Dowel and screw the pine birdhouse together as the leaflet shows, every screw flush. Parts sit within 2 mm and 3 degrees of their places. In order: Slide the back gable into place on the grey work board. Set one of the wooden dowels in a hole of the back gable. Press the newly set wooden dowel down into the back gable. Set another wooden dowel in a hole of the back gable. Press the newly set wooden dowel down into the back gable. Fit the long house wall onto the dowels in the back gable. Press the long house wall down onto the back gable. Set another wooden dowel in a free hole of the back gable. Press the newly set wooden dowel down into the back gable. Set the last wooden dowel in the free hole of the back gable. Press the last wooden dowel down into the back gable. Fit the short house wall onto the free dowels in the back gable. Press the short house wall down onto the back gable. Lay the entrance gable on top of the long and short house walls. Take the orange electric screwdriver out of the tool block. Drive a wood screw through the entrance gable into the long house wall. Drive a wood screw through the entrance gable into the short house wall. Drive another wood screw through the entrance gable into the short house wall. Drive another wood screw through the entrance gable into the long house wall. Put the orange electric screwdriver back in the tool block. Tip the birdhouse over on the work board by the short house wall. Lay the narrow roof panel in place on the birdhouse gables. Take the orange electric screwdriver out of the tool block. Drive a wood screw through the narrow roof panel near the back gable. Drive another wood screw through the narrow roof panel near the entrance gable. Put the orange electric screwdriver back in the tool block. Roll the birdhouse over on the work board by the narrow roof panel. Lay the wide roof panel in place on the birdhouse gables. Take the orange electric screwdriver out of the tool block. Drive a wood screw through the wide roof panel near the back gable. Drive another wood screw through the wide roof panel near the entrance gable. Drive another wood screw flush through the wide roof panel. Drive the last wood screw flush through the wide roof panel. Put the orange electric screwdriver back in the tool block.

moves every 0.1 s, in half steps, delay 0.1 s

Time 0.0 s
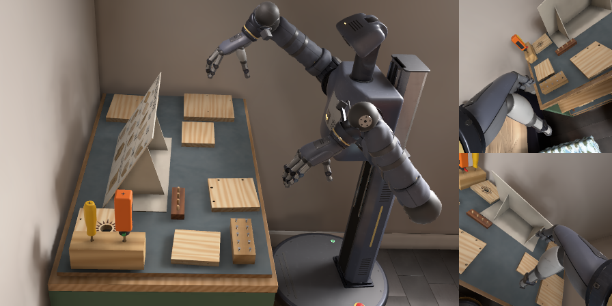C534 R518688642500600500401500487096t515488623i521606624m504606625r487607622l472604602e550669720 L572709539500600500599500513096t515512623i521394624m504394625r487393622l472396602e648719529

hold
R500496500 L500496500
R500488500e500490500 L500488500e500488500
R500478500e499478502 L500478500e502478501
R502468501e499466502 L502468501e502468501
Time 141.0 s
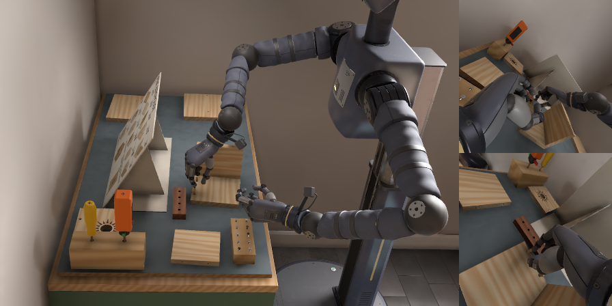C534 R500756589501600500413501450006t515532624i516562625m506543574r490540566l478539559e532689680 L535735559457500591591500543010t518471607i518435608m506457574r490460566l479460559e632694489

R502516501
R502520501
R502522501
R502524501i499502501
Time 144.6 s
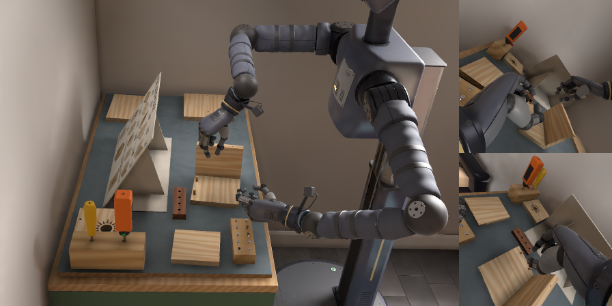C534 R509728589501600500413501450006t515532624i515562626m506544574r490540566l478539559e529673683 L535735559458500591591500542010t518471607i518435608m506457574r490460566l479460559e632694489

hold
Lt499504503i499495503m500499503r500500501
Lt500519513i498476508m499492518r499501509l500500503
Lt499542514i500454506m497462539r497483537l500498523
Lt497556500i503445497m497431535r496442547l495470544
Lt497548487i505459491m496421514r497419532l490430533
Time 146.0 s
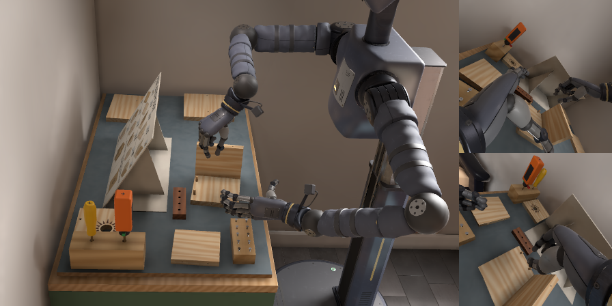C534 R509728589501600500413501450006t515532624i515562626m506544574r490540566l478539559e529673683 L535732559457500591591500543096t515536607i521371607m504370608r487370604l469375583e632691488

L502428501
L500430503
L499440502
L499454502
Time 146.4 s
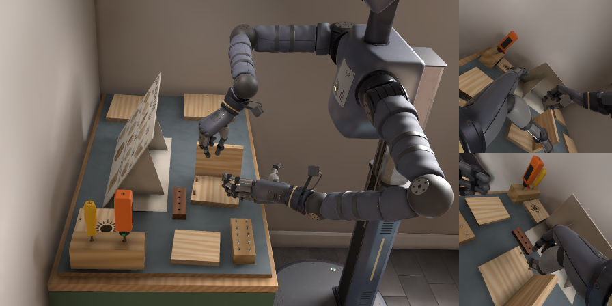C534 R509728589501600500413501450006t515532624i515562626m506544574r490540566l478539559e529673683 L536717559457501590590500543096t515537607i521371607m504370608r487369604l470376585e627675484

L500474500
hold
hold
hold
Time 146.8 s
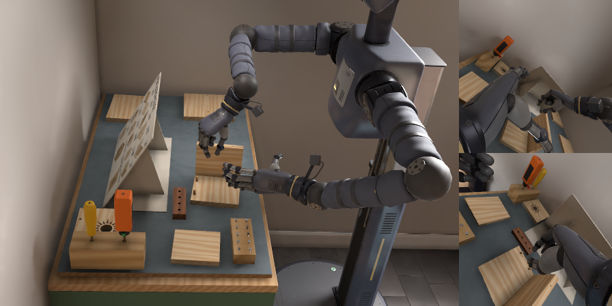C534 R509728589501600500413501450006t515532624i515562626m506544574r490540566l478539559e529673683 L535710559457501590590500543096t515537607i521371607m504370608r487369604l470376585e623665484

hold
L496502499497500500500
L492510494489500502500
L485520487480498503500
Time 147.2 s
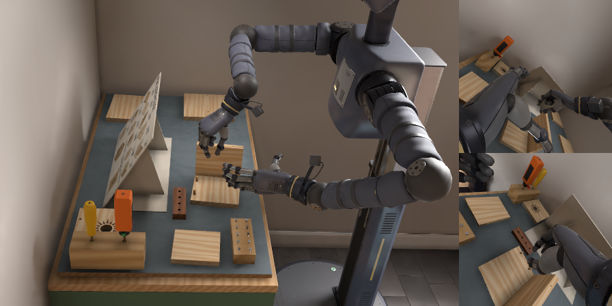C534 R509728589501600500413501450006t515532624i515562626m506544574r490540566l478539559e529673683 L535710559457501590590500543096t515537607i521371607m504370608r487369604l470376585e623666484

L477528481472498504500
L469536475465498504500
L462542467458498507500
L458550460452498505500e505536504
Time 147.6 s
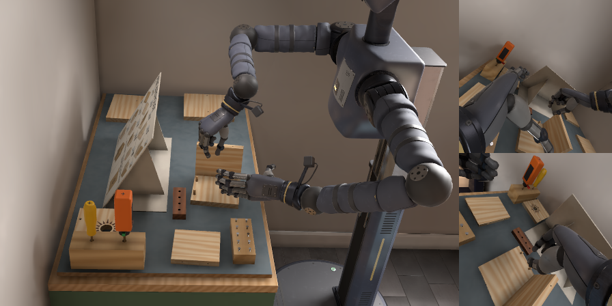C534 R509728589501600500413501450006t515532624i515562626m506544574r490540566l478539559e529673683 L529718554456521587590514542096t515537607i521371607m504370608r487369604l470376585e626673484

L452556450446498503500e502538504
L448558442442500502500e501544506
L448564435438504500500e496552509
L448564432436506496500e487552511
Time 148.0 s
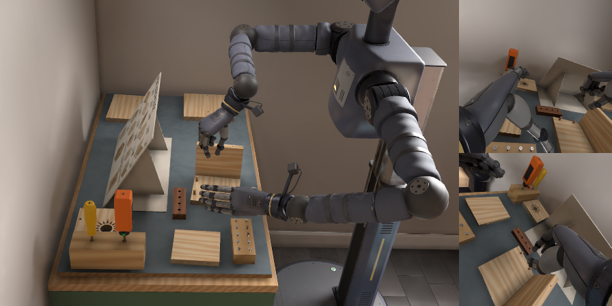C534 R509728589501600500413501450006t515532624i515562626m506544574r490540566l478539559e529673683 L519730544455550574589530534096t515537607i521371607m504370608r487369604l470376585e626680485

L450564429436508493500e481554513
L452564430438514490500e474556516
L456564431439520488500e466558520
L462558440443526486500e456556523
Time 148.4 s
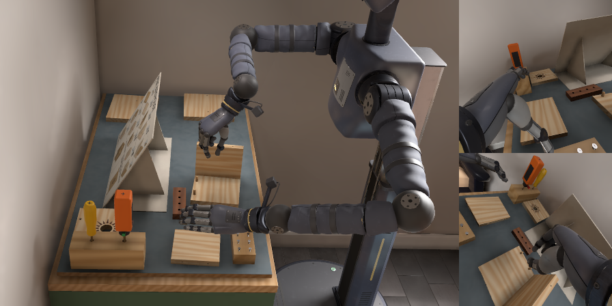C534 R509728589501600500413501450006t515532624i515562626m506544574r490540566l478539559e529673683 L508746528463581546592537510096t515537607i521371607m504370608r487369604l470376585e621692488

L466552451448532482500e450550525
L471544464454538482500e440544528
L475534480460546483500e436538530
L480524493467550484500e431530531
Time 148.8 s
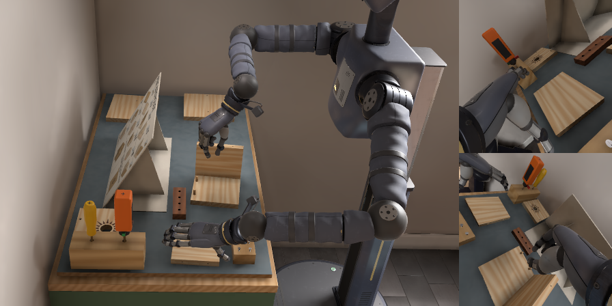C534 R509728589500600500413501450006t515532624i515562626m506544574r490540566l478539559e529673683 L501758516482597518594523474096t515537606i521371607m504370608r487369604l470376585e610704494

L482514504473554486500e427522533
L485504514479558488500e425514535
L488494523485560489500e428506534
L489486529490560493500e430500536
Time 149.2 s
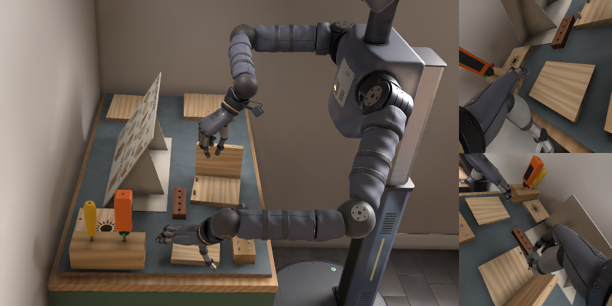C534 R509728589501600500413501450006t515532624i515562626m506544574r490540566l478539559e529673683 L497762516497600501572502431096t515537606i521371607m504370608r487369604l470376585e590709503

L492480531495560494500e433494535
L494476533498558496500e437490533
L495472531501552498500e445488532
L496470529504546498500e452486529
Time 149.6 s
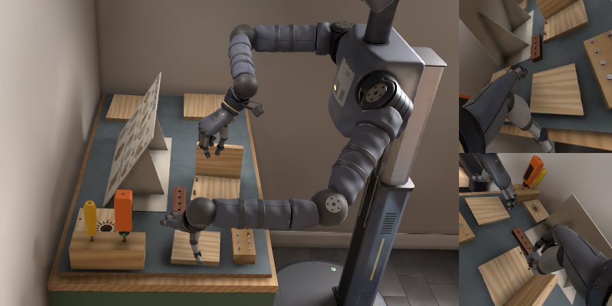C534 R509728589501600500413501450006t515532624i515562626m506544574r490540566l478539559e529673683 L496758522500600497539498408096t515537606i521371607m504370608r487369604l470376585e579708509

L498472526506540499500e458484524
L498476523504534501500e468486521
L499480519504526501500
L501486513503518500500
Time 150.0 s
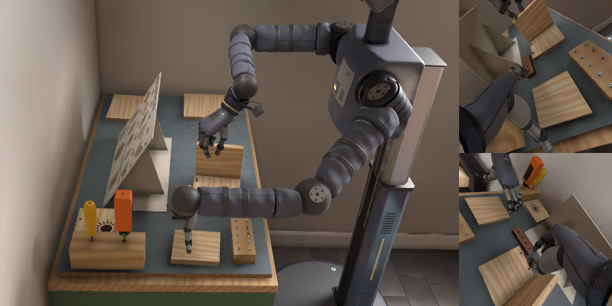C534 R509728589501600500413501450006t515532624i515562626m506544574r490540566l478539559e529673683 L495752528500600501508501400096t515537606i521371607m504370608r487369604l470376585e570705514

L501490506503510500500
L500496503
L500500500500500500500
hold
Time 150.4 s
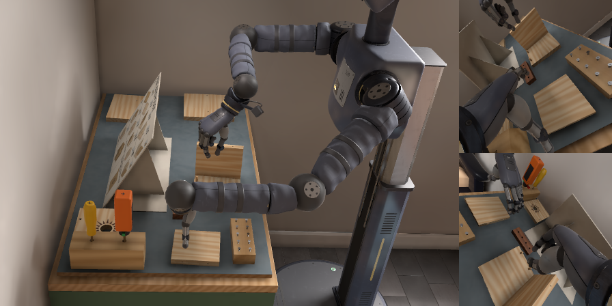C534 R509728589501600500413501450006t515532624i515562626m506544574r490540566l478539559e529673683 L495750530500600503499503400096t515537606i521371607m504370608r487369604l470376585e567704516

hold
L500514500t500496504i500504504m500504504r500504504l501504505
L500528500t500495504i500505504m500505504r500505504l502505506
L502534501t500496504i500505505m500505505r500505504
L500532500t500497503i500506504m500506504r500505504l501503503
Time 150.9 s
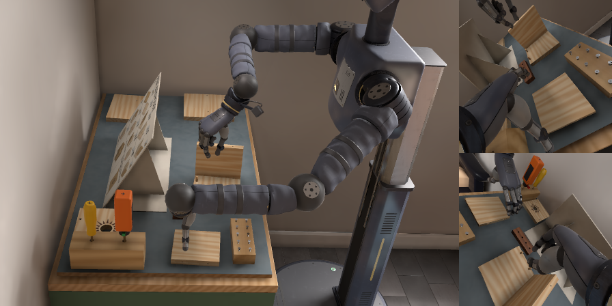C534 R509728589501600500413501450006t515532624i515562626m506544574r490540566l478539559e529673683 L495753530500600503499503400096t515534609i521373610m504373611r487372607l471379589e567704517

L500520500t500497502i500505504m500505504r500505504
Lt500497502
Lt500497502
Lt500497502
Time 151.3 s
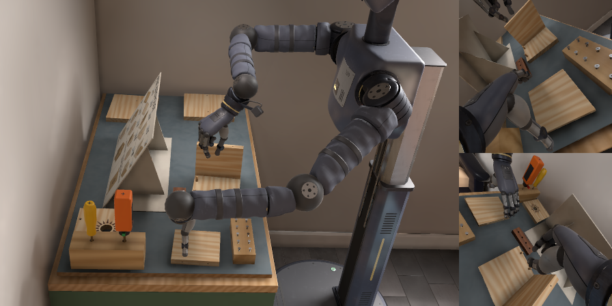C534 R509728589501600500413501450006t515532624i515562626m506544574r490540566l478539559e529673683 L495757530500600503499503400096t515529613i521380615m504379616r487378612l472382592e567705518

L500502500t500499500i500502501m500501500
L500516500i501500500
L502530501t500499500m499500500
L502536501t501500500m500499500
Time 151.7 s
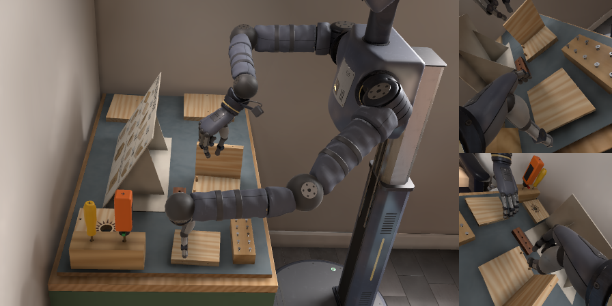C534 R509728589501600500413501450006t515532624i515562626m506544574r490540566l478539559e529673683 L495761530500600503500503400096t513527614i521380615m504380616r487379612l472382592e567706519

L499534502
L499530502
L500526500
L500516500t500501500
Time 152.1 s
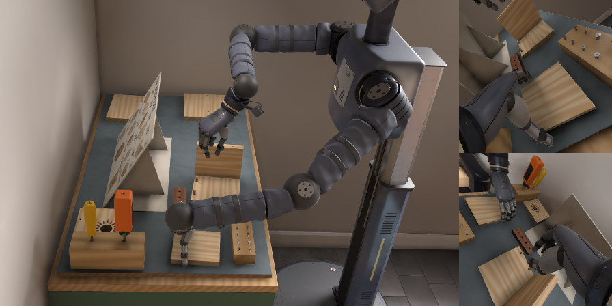C534 R509728589501600500413501450006t515532624i515562626m506544574r490540566l478539559e529673683 L495767530500600503499503400096t515526615i522380615m504379616r487379612l472382592e566707521

L500504500
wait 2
Lt500495503i500505503m500505504r500504503l500504504
hold
Lt500495503i500504503m500506504r500504503l500504504
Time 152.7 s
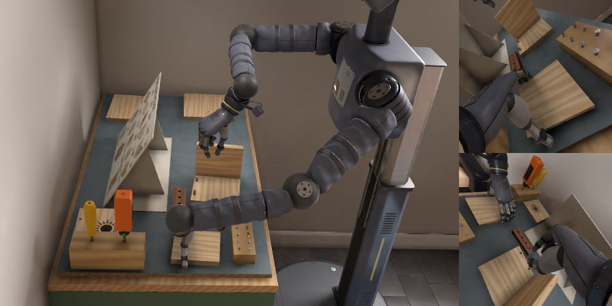C534 R509728589501600500413501450006t515532624i515562626m506544574r490540566l478539559e529673683 L495768530500600503499503400096t515526615i522381616m504379617r487379613l472383592e565707522

Li500503502m500506503r500505503l500505504
Li500503502m500506503r500505503l500505504
Lt500501500i499500500m500506503r500504503l500505503
Lt500499500i500501501m500501500r500505503l500504503
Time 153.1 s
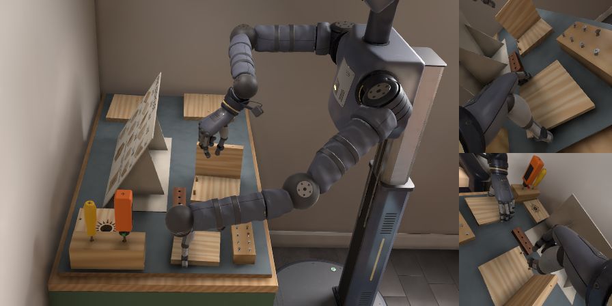C534 R509728589501600500413501450006t515532624i515562626m506544574r490540566l478539559e529673683 L495768530500600503499503400096t515522618i521385619m504387622r488385617l472389598e565707522

Lt500491503i500504502m500501500
Lt500483505i500508503m500502499
Lt500484505i500509503m500505501r500503501
Li500512504m500508502r500504501l500502502
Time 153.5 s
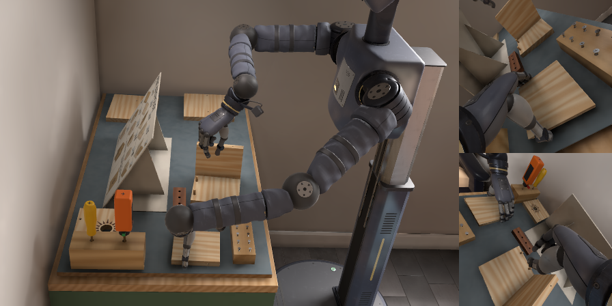C534 R509728589501600500413501450006t515532624i515562626m506544574r490540566l478539559e529673683 L495768530500600503499503400096t515519619i521386619m504388622r488388619l472393600e565707522

Lt499485504r500505502
Lm500508502
hold
Lt498485504r501505502
Rt500498501i500502501m500500501
Rt499489502i500513502m499501510r500499505l501499501
Rt499474503i502528502m498512533r500500523l502497513
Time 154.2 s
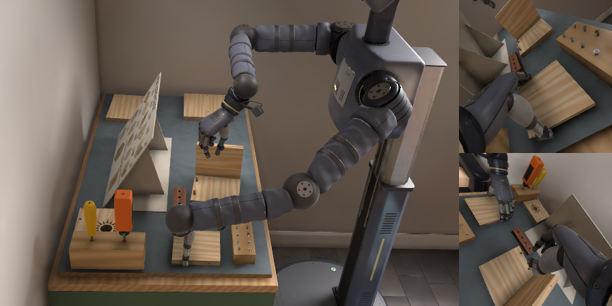C534 R509728589501600500413501450010t515529625i515565627m506543576r490540567l478539559e529673683 L495768530500600502499502400096t516518620i521386619m504389622r488388619l471395602e565707522

Rt500463499i502536498m497541547r498524549l499509538 Lt497485503r501506502
Rt501466496i505531496m498555540r496553551l493541548
Rt501479496i505518496m499549519r496565531l492565530
Rm501529503r500541509l494556506 Lt496487503m500509502r501507502
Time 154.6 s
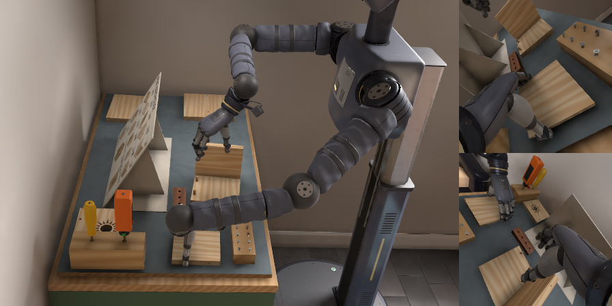C534 R509728589501600500413501450085t515494625i519601625m503587625r487572621l475559606e529673683 L495768530500600502500502400096t516517620i521386619m504388622r488388619l471395602e565707522

Rm501513499r501520498l498530493
Ri500501500r501508499l500510495
Rm500502500r500506499
R502488501500500503500t500508501i500487501m500491500r500492499l501490504 L500490500
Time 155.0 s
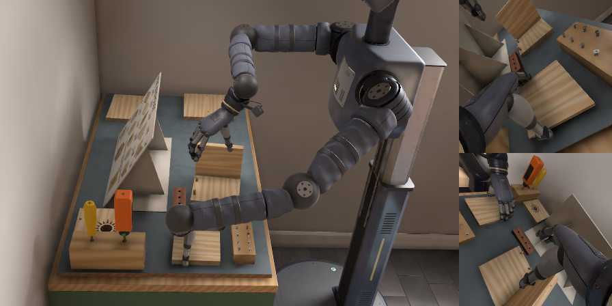C534 R509728589501600500413501450096t515488623i521606624m504606625r487605622l472603603e529673683 L495768530500600502500502400096t516518620i521386619m504389623r488388619l471395602e565707522

R506468502503500510500t500511501i500488501m500488500r500489500l501491505 L500472500
R512446504506502519500t500515501i500488501m500488500r500489500 L500454500
R518426506508504526500t500513500i500489500m500488500r500488500l500493503 L502444501
R523412506511504530500t500512500i500487500m500488500r500489500l500489502 L503440510499494494500
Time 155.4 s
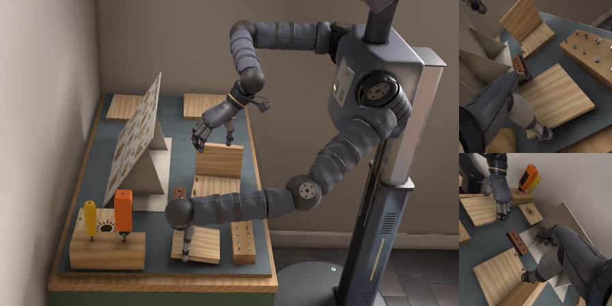C534 R510719590490599503413493451078t515501624i521593625m504594625r487594622l473595607e529669682 L495761530500600502499502400096t515518620i521387620m504389623r488388619l471395602e566707520

R524404505511504533500t500513500m500488500r500489500l500487502e503428472 L504438525498484486500
R523402506510504534500t500506500m500488500r500490500l500490500e508422469 L503442537495476479500
R521402508513506534500t500505500i500499500m500499500r500494500l500497500e512424467 L504450545493470475500
R521406508511506533500t500501500i500497500m500498500r500498500l500499500e515430469 L505454551493468473500
